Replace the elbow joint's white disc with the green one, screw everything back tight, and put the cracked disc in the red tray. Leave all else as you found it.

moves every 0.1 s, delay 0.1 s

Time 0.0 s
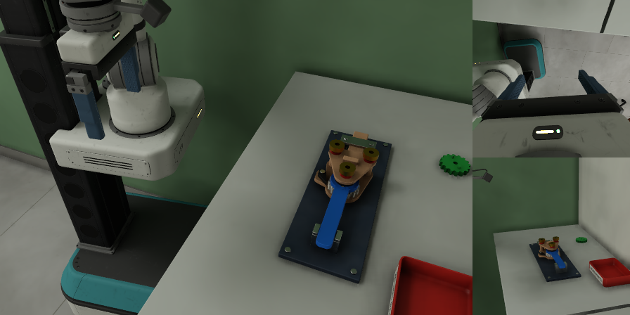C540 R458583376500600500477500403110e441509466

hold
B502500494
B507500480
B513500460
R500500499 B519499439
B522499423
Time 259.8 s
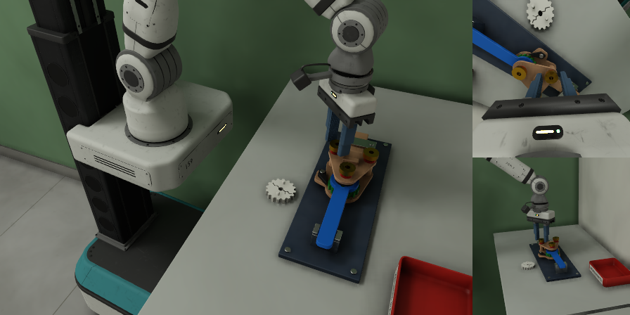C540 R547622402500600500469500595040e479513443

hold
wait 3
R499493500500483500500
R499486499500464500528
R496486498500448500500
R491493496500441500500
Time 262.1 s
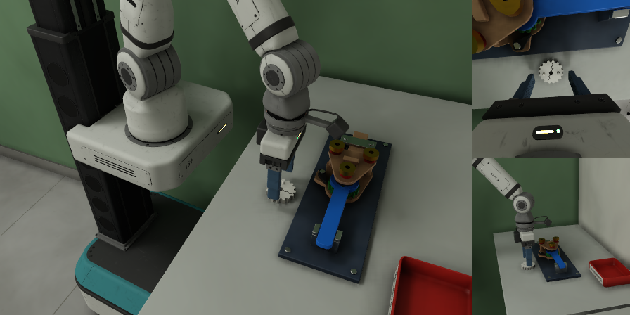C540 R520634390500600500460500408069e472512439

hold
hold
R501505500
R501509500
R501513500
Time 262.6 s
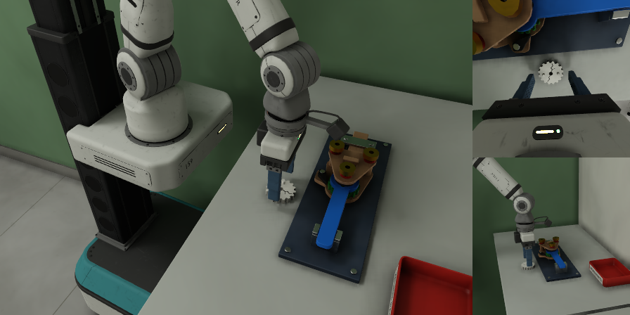C540 R521635390500600500460500409069e473513438

R500511500
R499508501
hold
hold
hold
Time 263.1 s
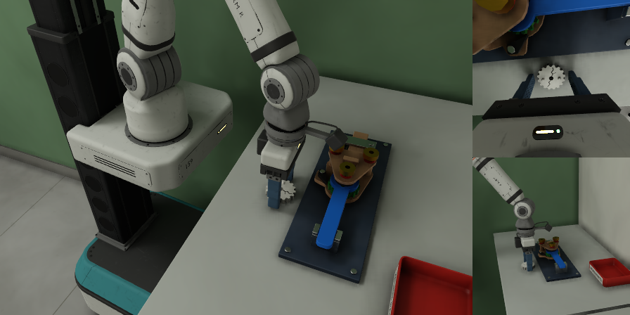C540 R521639390500600500460500409069e475514437

R500499500500500500460
R500499500500500500460
R500500500500500500460
R500500500500500500460
R500500500500500500490
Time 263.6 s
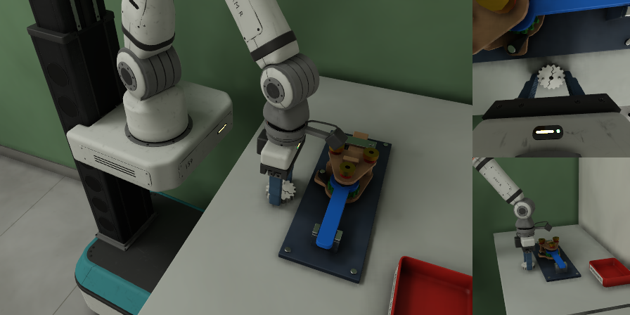C540 R521639390500600500459500409054e475513437

R500500500500500500490
R500500500500500500490
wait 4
R500491500
R500481500
R500466500
R500457499
R504461494
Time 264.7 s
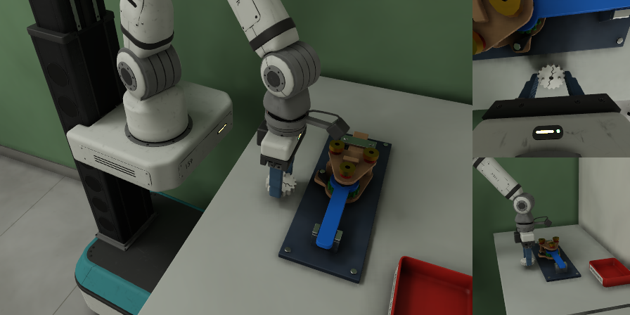C540 R521629390500600500460500409053e469511443

R509473487
R520488474
R528496462
R534500453
R536500450
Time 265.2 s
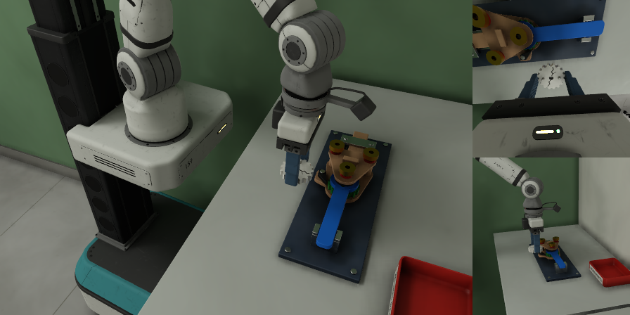C540 R528620380500600500460500408053e473513438

R537500449
R538500449
R538500448
R538499449499499500500
R537500449
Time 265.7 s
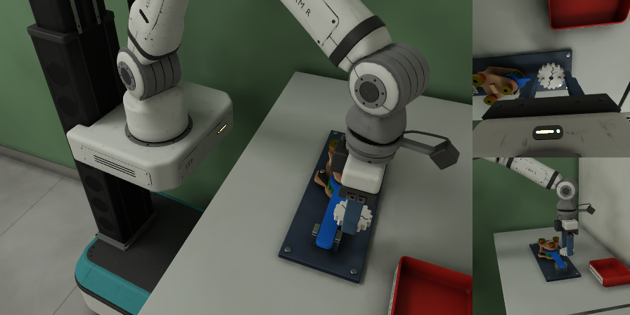C540 R548620352500600501460500408053e492528415

R537501449
R535506451
R532512456
R525516468
R516515479
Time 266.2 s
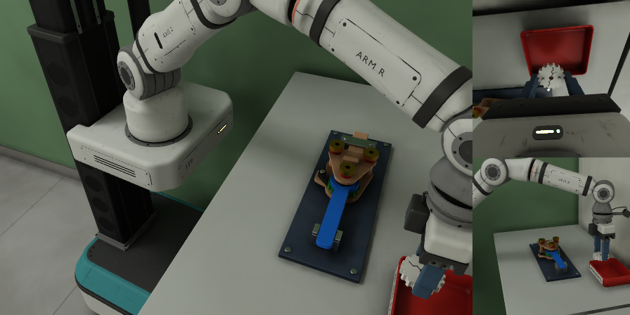C540 R564622330499600501461500408053e504546400

R508509490
hold
hold
hold
hold
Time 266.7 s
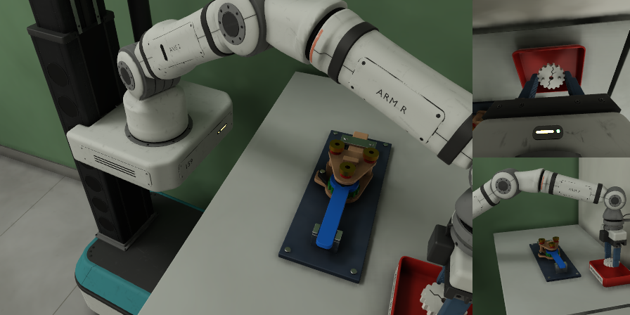C540 R568627324500600500461500408053e508555395

R500504500
R500510500
R500520500
R500525500
R499523500
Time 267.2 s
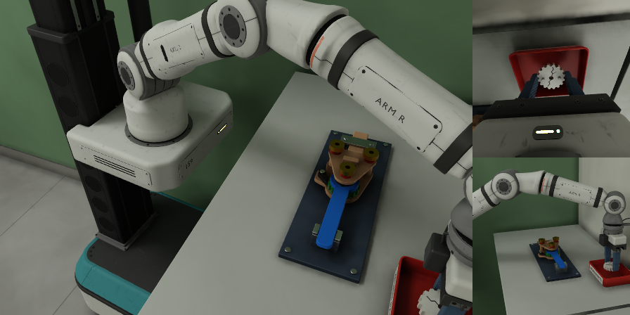C540 R568632324500600500461500408053e509556395

R500516500
R500508500
hold
hold
hold
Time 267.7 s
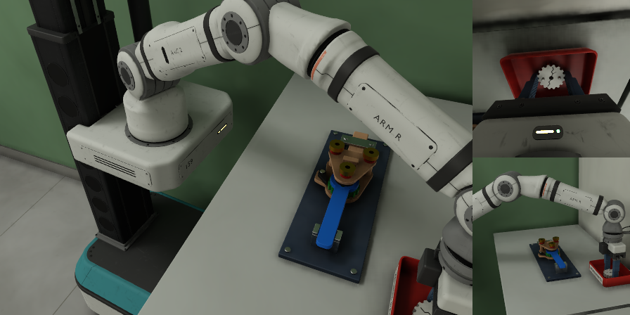C540 R568638324500600500461500408053e509558394

hold
hold
R500500500
hold
hold
R500500500500500500510
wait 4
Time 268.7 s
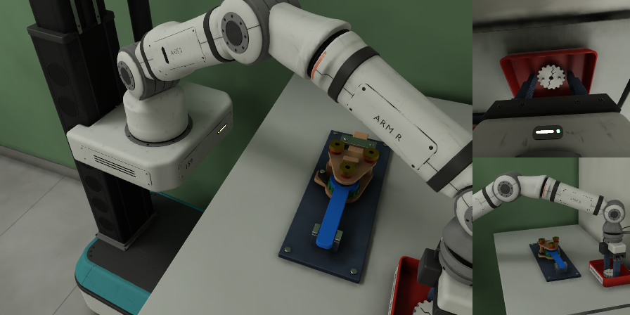C540 R568638324500600500461500408063e509558394

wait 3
R499491500
R499480500
R499464500
R499454501
R495447506
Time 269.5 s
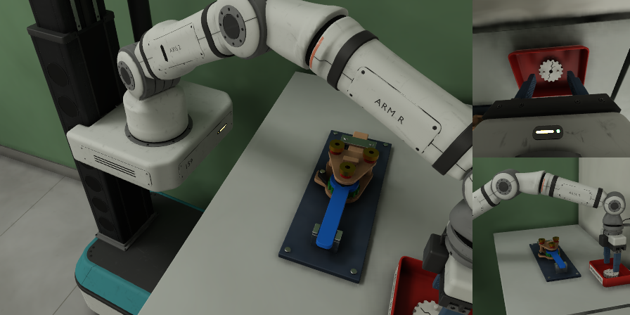C540 R568626324500600500461500408063e508555395

R489446513
R480454524
R473466530
R475481528
R483492519
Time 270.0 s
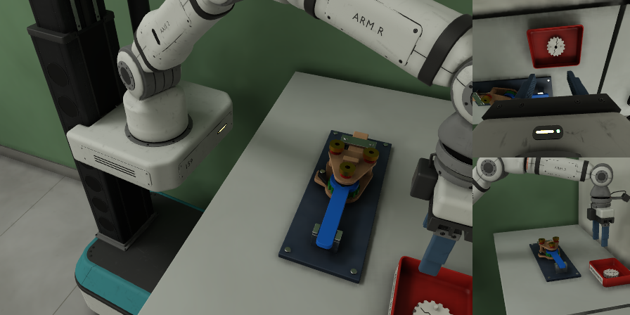C540 R559607334500600500461500408063e501540404

R492500509501500500500
hold
hold
hold
hold
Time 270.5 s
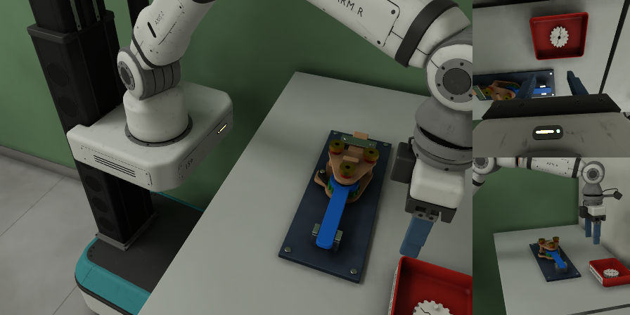C540 R556606337500600500461500408063e497534408

hold
hold
hold
hold
hold
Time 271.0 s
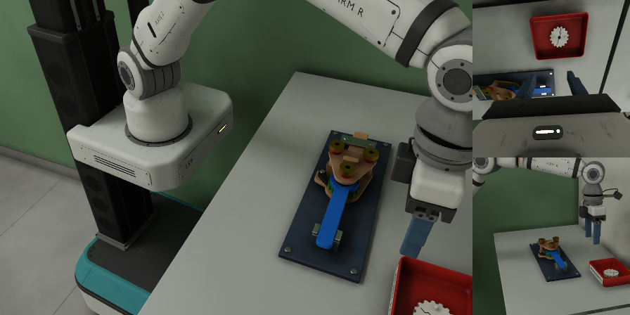C540 R556606337500600500461500408063e497534408

hold
hold
hold
hold
hold
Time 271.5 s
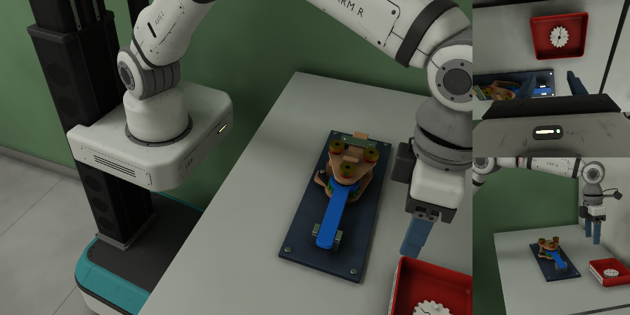C540 R556606337500600500461500408063e497534408

done
